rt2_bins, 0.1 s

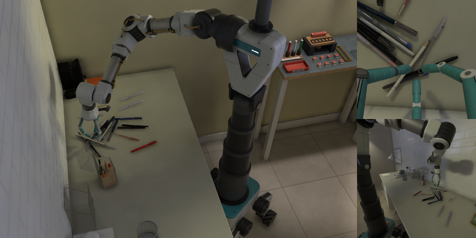R 426 -553 72, -1 -8 -100, 91 41 -4, 22, tips 0 -17 199, 15 9 200, -15 9 200. Base. Camera 1171 600 1554, -53 -44 -72, -64 76 0

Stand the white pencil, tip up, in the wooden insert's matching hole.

0 128 127 127 130 127 125 223 128 128 128 128 128 128 128 128 128 128 128 128
